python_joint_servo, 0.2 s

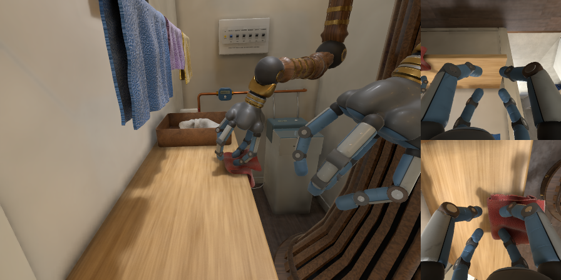R joints -61 -10 19 100 -14 -73 -90, 493 -2 901, 41 -1 -91, -65 70 -29, 56, tips 0 -38 179, 38 0 179, 0 37 179, -38 0 179. L joints -56 -59 24 132 -3 -52 4, 358 330 1003, 53 0 -85, -60 70 -37, 55, tips 0 38 179, 38 0 179, 0 -38 179, -38 0 179. Torso joints 666. Base. Camera 534 632 1202, 3 -93 -36, -100 -2 -3
right.servo_j([-1.066, -0.174, 0.324, 1.746, -0.243, -1.281, -1.568])
right.gripper.move(0.056)
right.move_thumb(0.000, -0.038, 0.179)
right.move_index(0.038, 0.000, 0.179)
right.move_middle(0.000, 0.037, 0.179)
right.move_ring(-0.038, 0.000, 0.179)
left.servo_j([-0.972, -1.036, 0.421, 2.297, -0.052, -0.905, 0.062])
left.gripper.move(0.055)
left.move_thumb(0.000, 0.038, 0.179)
left.move_index(0.038, 0.000, 0.179)
left.move_middle(0.000, -0.038, 0.179)
left.move_ring(-0.038, 0.000, 0.179)
torso.move(0.666)
base.move(0.000, 0.000, 0.000)

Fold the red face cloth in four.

right.servo_j([-1.114, -0.188, 0.351, 1.753, -0.239, -1.285, -1.546])
right.gripper.move(0.059)
right.move_index(0.041, 0.001, 0.179)
right.move_middle(0.001, 0.041, 0.180)
right.move_ring(-0.037, 0.000, 0.178)
left.gripper.move(0.056)
left.move_thumb(0.000, 0.037, 0.179)
